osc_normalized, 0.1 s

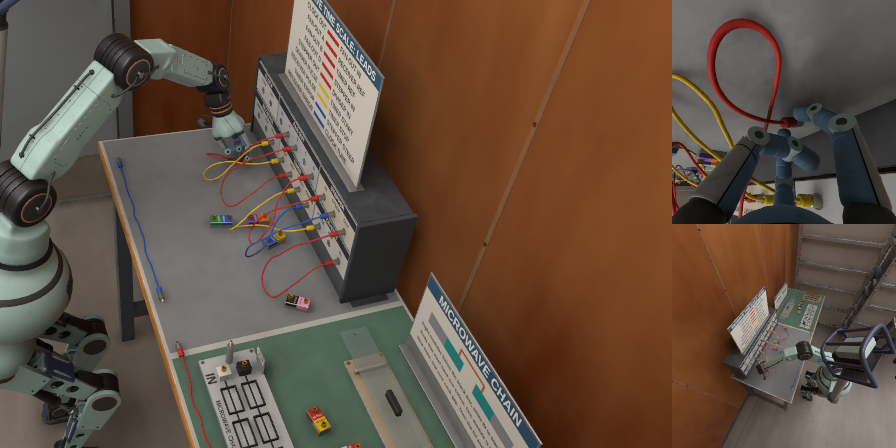R 546 214 19, 29 -29 -91, 95 23 23, 31, tips 0 28 103, 18 11 146, -18 11 147. Base. Camera -18 -1400 1418, 36 64 -68, 92 -36 16

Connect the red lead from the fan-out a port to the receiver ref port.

[0.000, 0.000, 0.000, 0.000, 0.000, 0.000, 0.69, 0.000, 0.000, 0.000, -0.052, -0.034, 0.000, 0.053, -0.033, 0.002, 0.000, 0.000, 0.000]
